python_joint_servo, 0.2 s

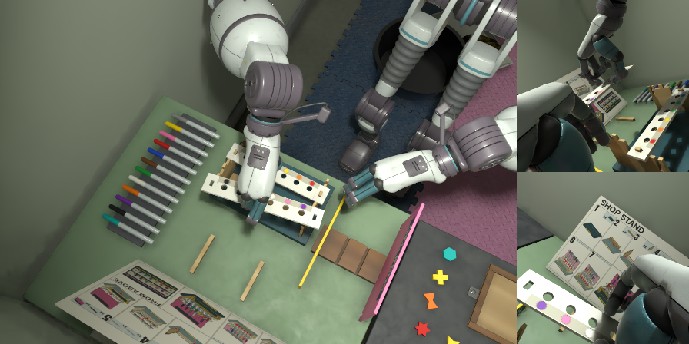R joints 47 42 -40 119 30 -72 36, 668 -137 192, 11 5 -99, 96 26 12, 21, tips 25 29 134, 26 85 135, 8 56 79. L joints 11 24 -22 133 23 -53 6, 516 21 150, 31 -32 -90, -77 46 -43, 40, tips 21 -28 153, 30 -88 155, 6 -88 154. Torso joints 526. Camera 927 47 1147, -30 -22 -93, -57 82 -1
right.servo_j([0.816, 0.729, -0.696, 2.073, 0.516, -1.265, 0.632])
right.gripper.move(0.021)
right.move_thumb(0.025, 0.029, 0.134)
right.move_index(0.026, 0.085, 0.135)
right.move_middle(0.008, 0.056, 0.079)
left.servo_j([0.187, 0.424, -0.391, 2.313, 0.400, -0.924, 0.106])
left.gripper.move(0.040)
left.move_thumb(0.021, -0.028, 0.153)
left.move_index(0.030, -0.088, 0.155)
left.move_middle(0.006, -0.088, 0.154)
torso.move(0.526)

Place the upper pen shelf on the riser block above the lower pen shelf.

right.servo_j([0.781, 0.735, -0.700, 2.097, 0.429, -1.320, 0.733])
right.gripper.move(0.006)
right.move_thumb(0.025, 0.033, 0.132)
right.move_index(0.026, 0.079, 0.133)
left.servo_j([0.187, 0.423, -0.391, 2.313, 0.399, -0.925, 0.106])
left.move_thumb(0.021, -0.027, 0.153)
